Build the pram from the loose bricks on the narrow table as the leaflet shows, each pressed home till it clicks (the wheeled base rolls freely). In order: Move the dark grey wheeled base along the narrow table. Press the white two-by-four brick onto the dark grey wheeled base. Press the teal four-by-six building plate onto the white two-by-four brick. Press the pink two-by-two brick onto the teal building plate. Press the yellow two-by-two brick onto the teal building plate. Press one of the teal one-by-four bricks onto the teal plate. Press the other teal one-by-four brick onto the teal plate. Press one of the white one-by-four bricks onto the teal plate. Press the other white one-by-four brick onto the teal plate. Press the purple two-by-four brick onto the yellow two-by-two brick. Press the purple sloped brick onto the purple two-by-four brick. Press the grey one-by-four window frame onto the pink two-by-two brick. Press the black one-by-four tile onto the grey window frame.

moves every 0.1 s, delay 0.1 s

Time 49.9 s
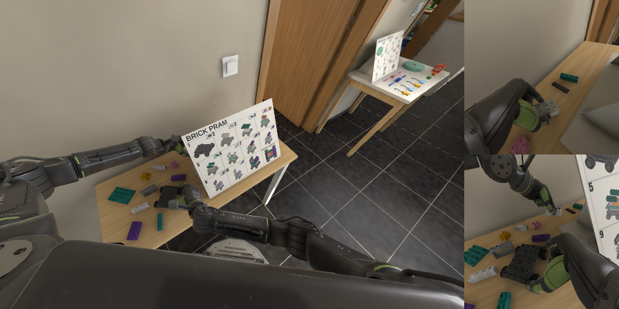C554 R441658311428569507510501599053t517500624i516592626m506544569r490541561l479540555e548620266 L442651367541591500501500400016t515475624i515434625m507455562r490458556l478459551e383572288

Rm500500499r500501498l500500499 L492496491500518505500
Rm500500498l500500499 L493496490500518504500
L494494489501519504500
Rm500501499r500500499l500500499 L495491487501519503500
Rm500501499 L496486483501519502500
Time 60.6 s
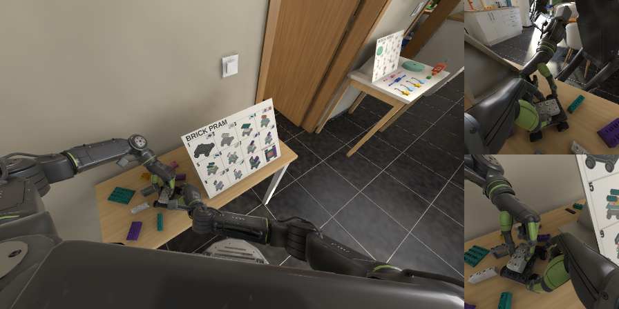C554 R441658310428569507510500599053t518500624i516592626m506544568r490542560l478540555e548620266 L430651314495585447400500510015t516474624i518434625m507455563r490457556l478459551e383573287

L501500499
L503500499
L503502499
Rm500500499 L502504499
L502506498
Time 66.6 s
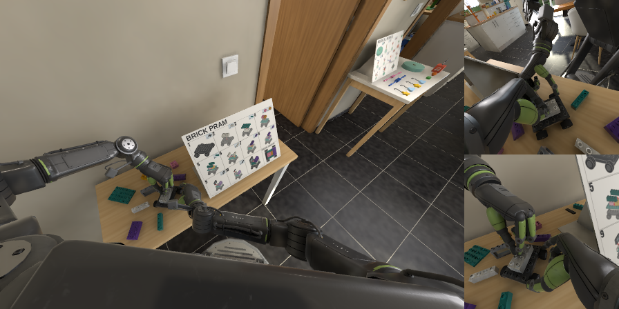C553 R441658311428569507510500599052t518501624i516592626m506544567r490541559l478541553e548620267 L429648315497595469401501510000t517460624i517450625m507457574r490460566l479460559e376568278

L499511498t502469485
Lm500500497r500500497
Lm500500497r500500497l501499498
Lm500500497l501499498
Lm500500497r500500497l501499498
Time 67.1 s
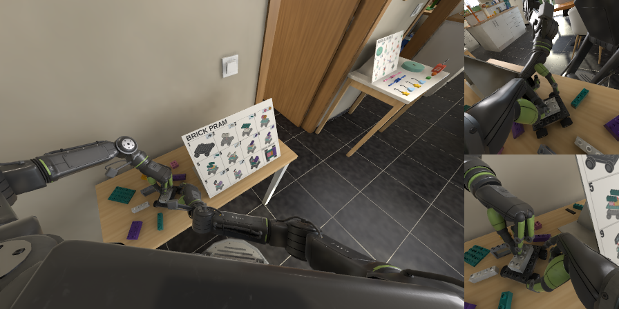C553 R441658311428569507510500599052t518501624i516592626m506544567r490541559l478541553e548620267 L428648315497595469401500510000t518459624i517451625m507457569r490460561l479460555e376568279

Lm500500497l500500498
Lm500500497r500499497l500500498
Lm500500497l500500498
L499511497m500500497r500499498l500499498
Lm500499498r500499498
L498511497l500499499
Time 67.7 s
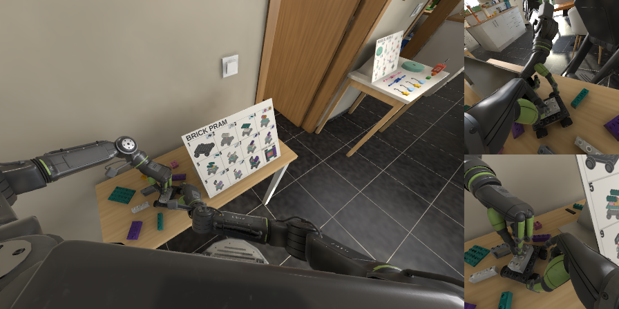C553 R441658311428569507510500599052t518501624i516592626m506544567r490541559l478541553e548620267 L428648315497595469401501510000t518459624i517451625m507456563r490459557l478459552e376568279

L497512497m500499499r500499499
L497513498r499498499
L496514498
hold
L496515498
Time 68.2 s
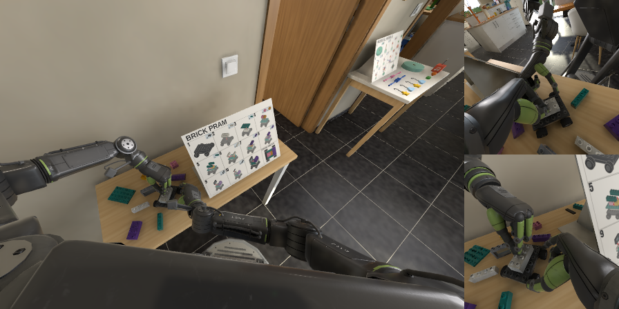C553 R440658311428569507510500599052t518502625i516592626m506544567r490541559l478541553e547620267 L428648315498595469401501510000t518459624i517451625m507455563r490457556l478458551e376569279

hold
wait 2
L497515497
hold
L497516496
Rt495507500l501499501
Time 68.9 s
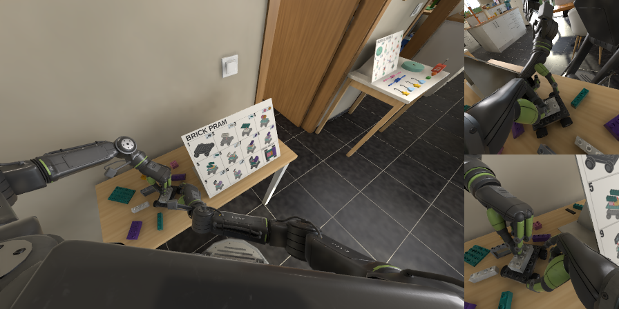C553 R441658311428569507510500599052t518502625i516592626m506544567r490541559l478541553e547620267 L428649315498595469401501510000t518458624i517450625m507455563r490457556l478458551e376569279

L497517496
L496518496e503504504
L496519496
L496520497
hold
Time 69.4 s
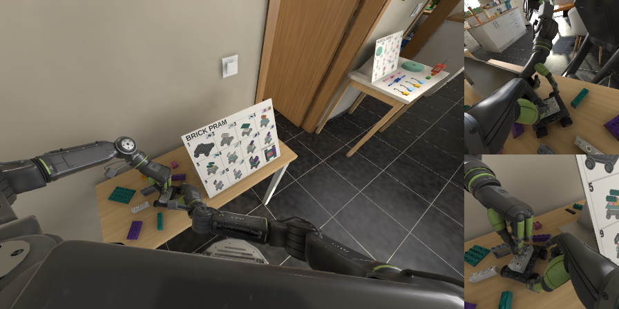C553 R440658311428569507510500599052t518502624i516592626m506544567r490541560l479540554e547620267 L428649316498595469401501510000t518458624i517450625m507455563r490457556l478458551e376568279

hold
hold
L499510496
Rl500501499 L503501495t501472486
L505494496t500480491i504520490m500500503r500501502l501501501
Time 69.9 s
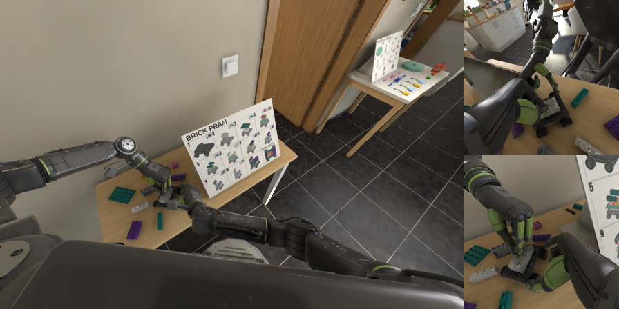C553 R441658311428569507510500599052t518501624i516592626m506544567r490541560l479540554e548620266 L428648314497595469401500510000t517459624i517450625m507455563r490457556l478458551e376568278

Rm500500499r500501499 L505487497t500493497i501505497m500501506r500501503l500501503
L505483498t499512500i498485500m500501510r500502508l501503506
L502484499t499514501i498485501m500501508r500501505l501502507
L501490499i498486501m500500502
Lm499500502r500500502l500500502
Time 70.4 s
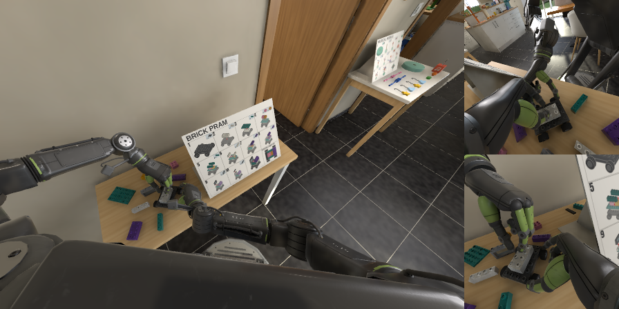C553 R441658311428569507510500599052t518501624i516592626m506544566r490542559l479541553e548620266 L430642313497595469401500510010t515471624i515436626m507456573r490459563l479461559e375565276

Rm500500499r499500499 Lt500502500r500500502l500500501
Lm500500502r500500502
Lr500500502
hold
Lr500501501
hold
L501499499
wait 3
Lt500501500i500498500
Lt500509502i500489502
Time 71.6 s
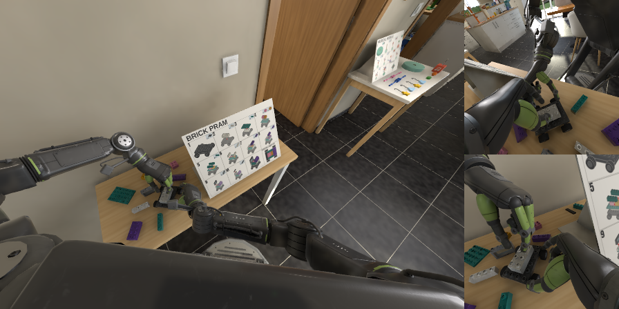C554 R441658311428569507510500599052t518501624i516592626m506544565r490542558l478541553e549620266 L430642313497595469401501510013t515473624i515433626m507456574r490460566l479461560e375565276

Lt500523502i500476501
Lt500532499i500467498
Lt500530497i500474497
Li501485497
hold
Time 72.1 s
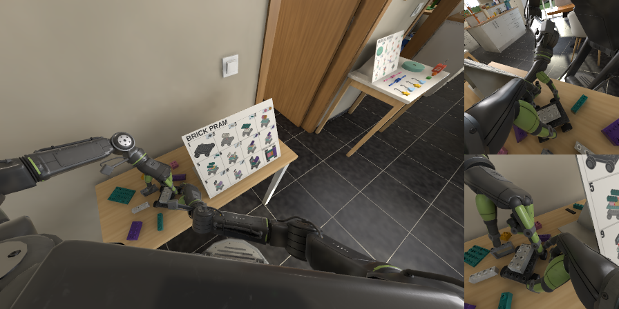C554 R441658311428569507510500599052t518501624i516592626m506544565r490542558l478541553e549620266 L430642313497595469401501510069t515510624i515396624m507456574r490460566l479461560e375565276

hold
hold
hold
Le500506497
L501499500e500511494
Le500512493
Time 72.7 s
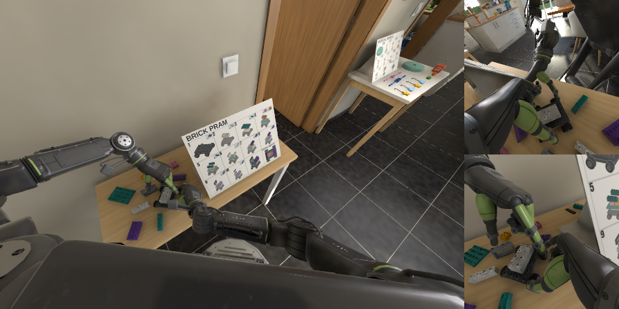C554 R441658311428569507510500599052t518501624i516592626m506544565r490542558l478541553e548620266 L430642313497595469401501510072t515512623i516395624m507456574r490460566l479461560e375568275

Le501512494
Le501513494
Le501513493
Le502514493
Le503515493
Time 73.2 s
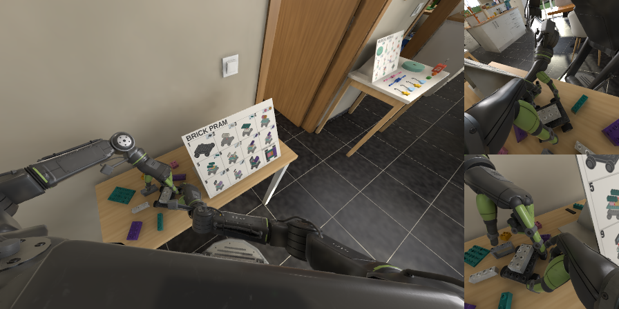C554 R441658311428569507510500599052t518501624i516592626m506544565r490542558l478541553e549620266 L430642313497595469401501510072t515512623i516395624m507456574r490460566l479461560e376575272

L501499500e504517493
L501499500501500501500e504517493
Le505518493
L501499500e507519493
Le508519494
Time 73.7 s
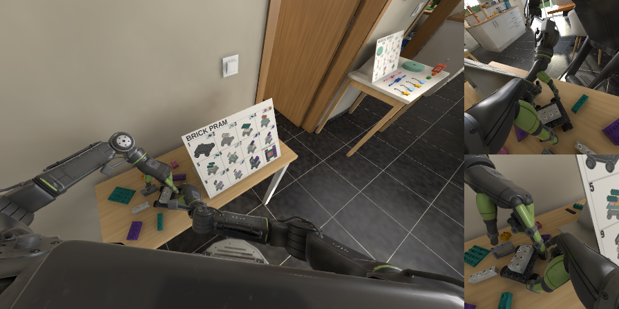C553 R441658311428569507510500599052t518501624i516592626m506544565r490542558l478541553e548620266 L430642313497595469401500510072t515512623i516395624m507456574r490460566l479461560e378584268

hold
hold
hold
hold
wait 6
L496496504501495500500
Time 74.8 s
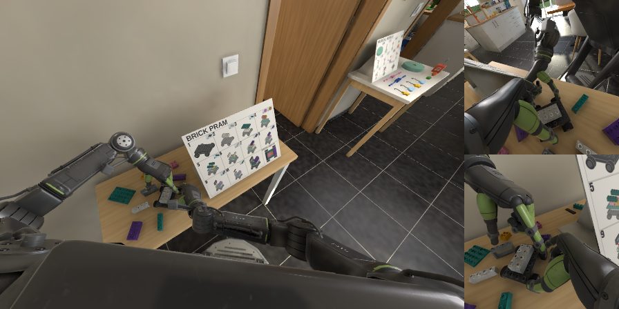C553 R441658311428569507510500599052t518501624i516592626m506544565r490542558l478541553e548620266 L430642313497595469401500511072t515512623i516395624m507456574r490460566l479461560e379587267

L492494508502489499500
L489497512503485499500
L488501513503484499500t500490501i499510501
L488503514503483499500t500484500i499516500
L488504514504482499500t500485498i500515496
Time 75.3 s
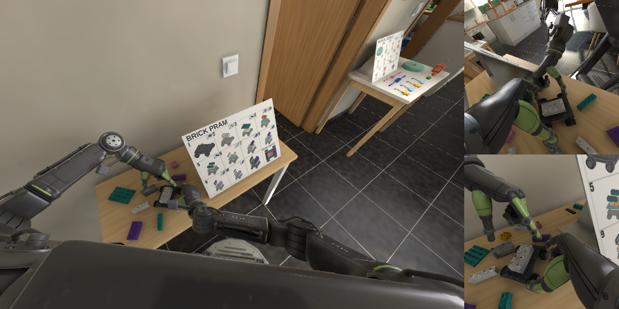C553 R441658311428569507510500599052t518501624i516592626m506544565r490542558l478541553e549620266 L425642319505596473401502487063t515506624i515401625m507456574r490460566l479461560e376583263

L489504513504482500500t500489493i500514487
L490504512504482500500t500488486i501512484
L492504512504482501500t501490486i501510488
L492503512504483501500t501489490i501508495
L493502512504483502500t501496495i501503499
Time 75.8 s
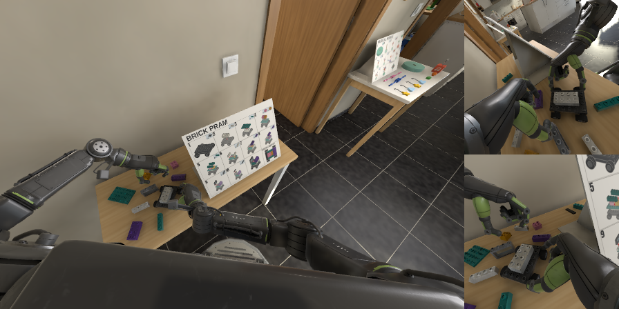C553 R441658311428569507510500599052t518501624i516592626m506544565r490542558l478541553e549620266 L419644327512598483411503455030t516485610i516424608m507456574r490460566l479461560e373580257

L494503511504482502500t500498498i500504500
L494502511503482503500t500499499i500501499
L495501510503483503500t500496499i501504499m500500499r500500499l500500499
L496501510503483503500t500499500i500502500m499500500r500499500l501500500
L496500509503482504500t500497499i500505499m500500498r500500498l501500499
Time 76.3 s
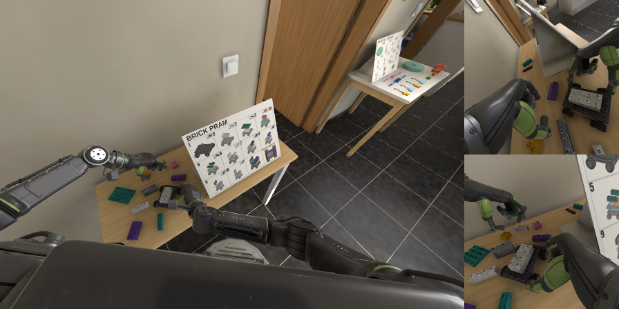C553 R441658311428569507510500599052t518501624i516592626m506544565r490542558l478541553e549620266 L416646334512599493430503429022t516479606i517429607m506456574r490460566l478461559e371575254

L496500508503482504500t500501500i500500501m500500501r500500501l501500500
Ri500493501l500500499 L497500508502483504500t501499500i500498500m500500501
L497499507502483504500r500500501l500500501
Ri500493500 L497498506502482505500
L496499504502482505500
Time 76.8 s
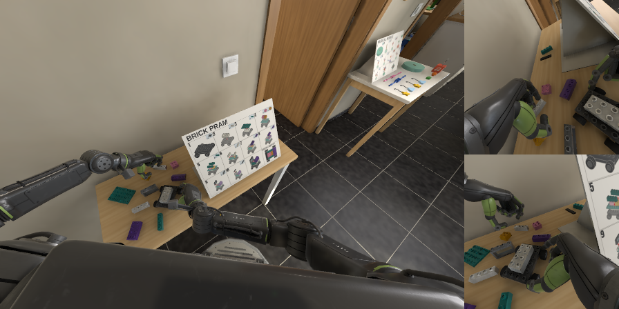C553 R441658311428569507510500599052t518501624i516592626m506544565r490542558l478541552e549620266 L413646339505600500457502410021t517478606i517429607m506456574r490460566l479461560e370572254

Rm500500501l501500501 L495499503501482505500
Rr500500501 L492498499501483506500
Ri500494501 L489498494501483507500
Rt495506501i500496501 L482499484501483507500
Rt495504500i499497500m500500501 L476501474501484507500
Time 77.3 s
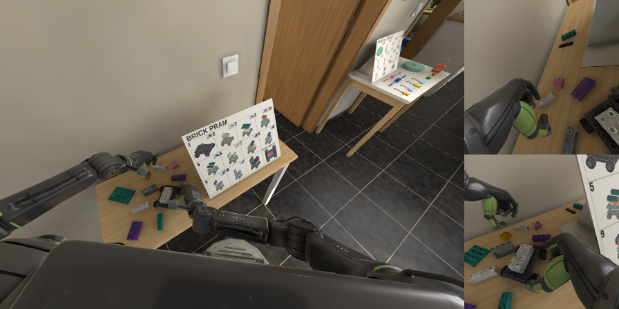C553 R441658311428569507510501599052t518501624i516592626m506544566r490542559l478541553e549620266 L408646338494600502488501401021t517478606i517429607m506456574r490460566l479461560e371576248

Rm500500502r500499501l500499501 L471502467500485505500e501502463
Rt495508500i499493500 L467504466500485504500e506511455
Rt496508501m501500500 L466506471499484502500
Rt496507501i500494501m500500499r500501499l501501499 L469506479499483500500
Rt496505501i500496501 L473506486500482500500
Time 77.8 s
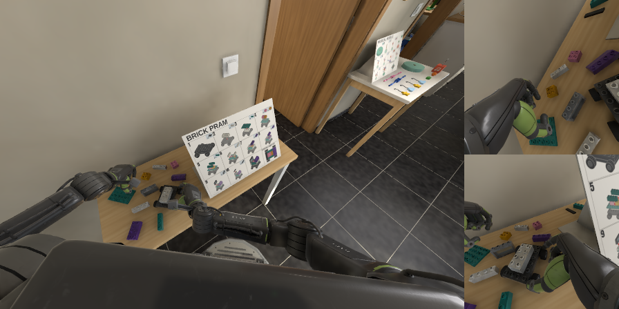C553 R441658311428569507510500599052t518501624i516592625m507544567r490541560l478540554e549620267 L390648322487599499517501401021t517478606i517429607m506456574r490460566l479461560e373579229

Rt495504500i499497501r500501500l501500500 L475507490500482500500
Rt495507500i499493500m500500501r500500501 L477506494500482499500
L480505496499482499500
Rt496508500l500500501 L485504498499485500500
L490503500500490501500e502505504
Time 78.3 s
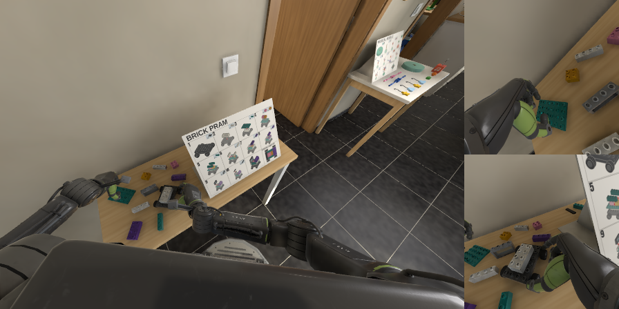C553 R441658311428569507510500599052t518501624i516592625m506544567r490542560l479540554e549620267 L377652317490599494549500413021t517478606i517429607m506456574r490460566l479461560e377586225

L495501500500495501500e500501503
Rm500500499r500500499l500500499
Rt496505501i500495501
Rt496504501i500497501l501500500 L501499500500500500500
Rt495503500m500500501r500499501l501500501
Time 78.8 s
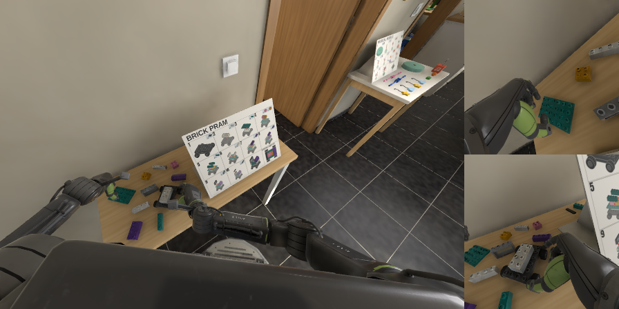C553 R441658311428569507510500599053t518501625i516592625m506544567r490542559l478540554e549620266 L375653317490599493555500416021t517478606i517429607m506456574r490460566l479461560e377587226

Rt496506500i499495500m500500502r500499502l501500502 L501501500
Rt496508500i499493500l500500501 L501512499
L502523498500499500500
Ri499493501m500500499r500500499 L502524498
Rr500501499l500500499 L501518500
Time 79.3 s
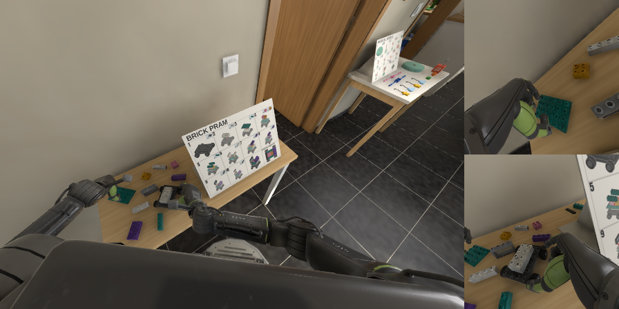C553 R441658311428569507510500599052t518501624i516592625m506544569r490541561l478540555e549620266 L376660316490599493556500417021t517478606i517429607m506456574r490460566l479461560e380591226

Ri499494501m500500498r500501498 L501512500
Rt496506500l501500499 L500508500
Rt496507501m500500498l501501499 L501504500
Ri500492501r500500499l500501499 Lt500500501
Lt500496501i500504501
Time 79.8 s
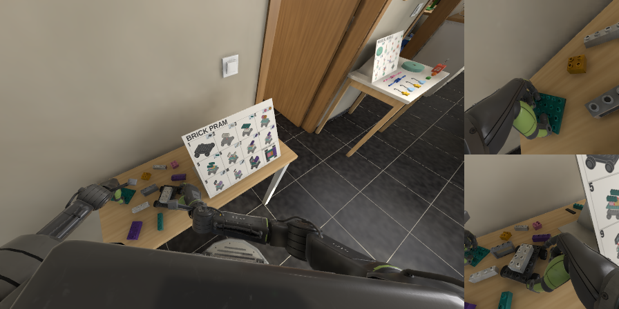C553 R441658311428569507510500599052t518501625i516592626m506544566r490542559l479541554e548620267 L375664316490599493556500417020t517477605i517429607m506456574r490460566l479461560e381593227

hold
Ri499493500m500500501r500500501 Lt501496501i500504501
Rt496508500m500500502l501499501 Lt501500501i501505500
Rr500500502 Lt501502501i501505500
Rm500500502l501499502 Lt501500500i500502499
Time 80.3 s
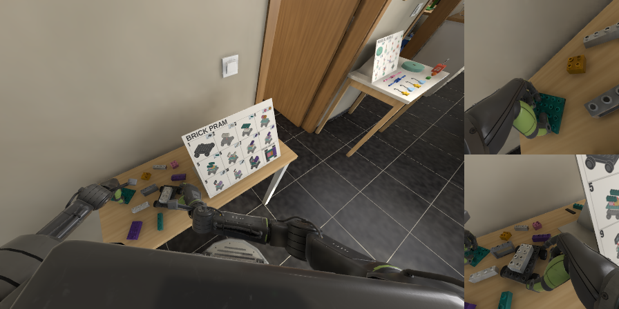C553 R441658311428569507510500599052t518501625i516592626m506544567r490542559l479541554e548620267 L375664316490599493556500417016t517476606i517433608m506456574r490460566l479461560e381593227

Lt500497499i500503498m500500498r500500498l500500498
Lt500494499i500504498m500500497r500500497l501500497
Li501505498m500500497r500500497
Rm500500499r500500499l500500499 Lm500500497r500500497l501499497
Lm500500497r500500497
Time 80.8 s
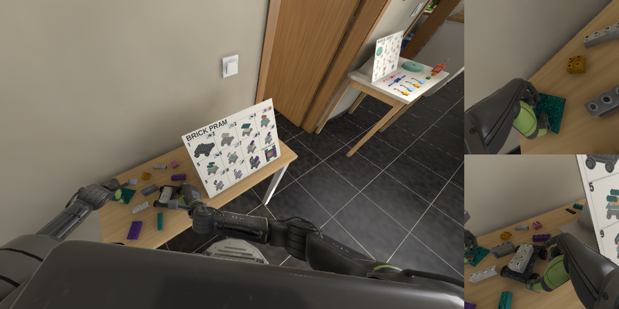C553 R441658311428569507510500599052t518501625i516592625m506544568r490542561l479540555e548620267 L375664316490599493556500417016t517475606i517433608m506456571r490460563l479461557e381593227

Rm500500498r500500498l500501498
Lm500500497r500500497l500500498
Rm500500498
Rr500501499 Lm500500497r500499497l500500498
Rl500500499 L500501499
L500497499m500500497r500499498l500499498
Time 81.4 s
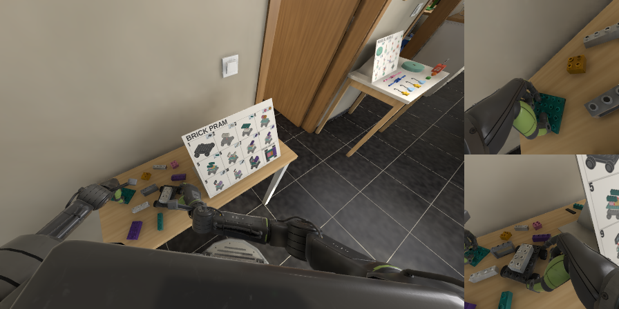C553 R441658311428569507510500599052t518501625i516592625m506544565r490542558l478541553e548620267 L375664316490599493556500417016t517475606i517433608m506456566r490459558l479460553e381593227

Rt496507501 L500492499
L501487500
Ri499494501 L505482503500502500500m500499499r499499499l500499499e492488503
Rt496508500i499493501 L511476509499506500500
Rm500500501r499499500l501500501 L520472516498510500500
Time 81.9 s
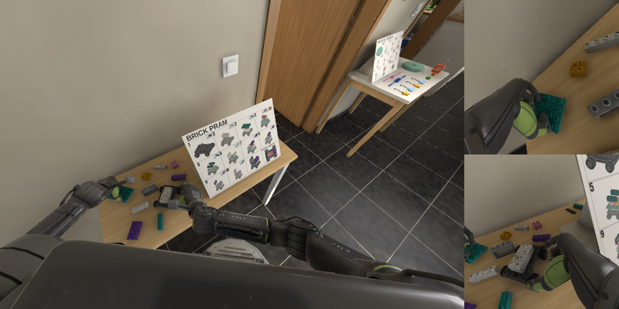C553 R441658311428569507510500599052t518501625i516592626m506544565r490543558l478541552e549620267 L377657318490599493552500415016t517475607i517433608m506455563r490458556l478459551e378588228

Rm500500502r500499501 L528472522497514499500r500498499
Rr500499502l500500502 L532473524497517499500
Rm500500502 L533473522497518499500
L533473517497518499500
L531472512497518499500
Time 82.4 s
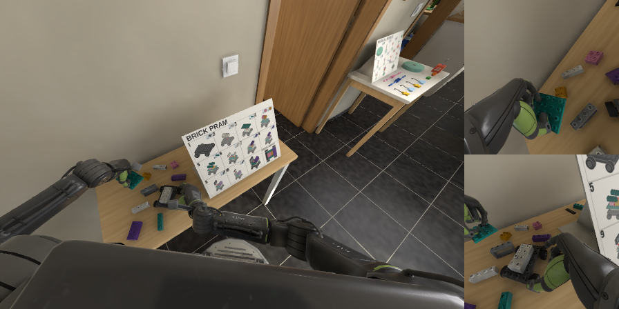C553 R441658311428569507510500599052t518501624i516592626m506544568r490541560l478541554e549620266 L394642329489599491524494403016t517475607i517433608m506455563r490457556l478458551e372579241

L529471505497518499500
L527469498497518499500
L525469490497518499500
L522469483497517499500
L519473480498517498500
